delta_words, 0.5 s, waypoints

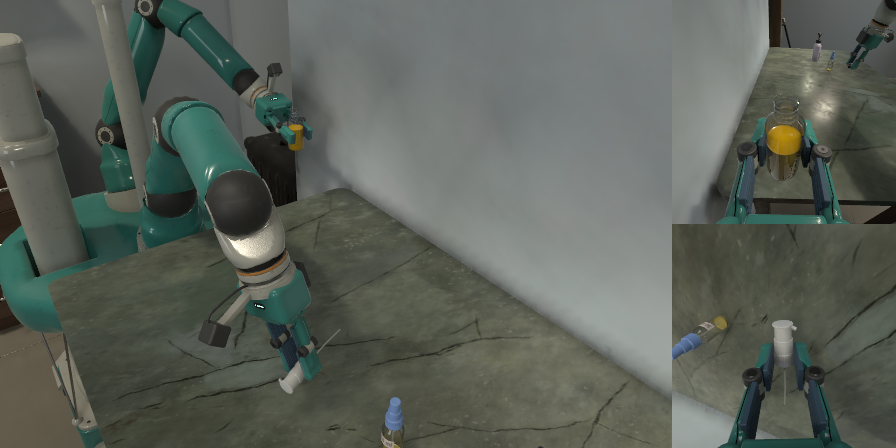R -47 512 492, 26 96 -9, -77 26 58, 21. L -82 434 1071, 55 21 -81, -82 -1 -57, 31. Camera 595, 0 52 85, 100 0 0

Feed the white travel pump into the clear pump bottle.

R right 4 up 73 away 127 ccw 36 tipright 14 close 9 L right 0 tipaway 0 close 9
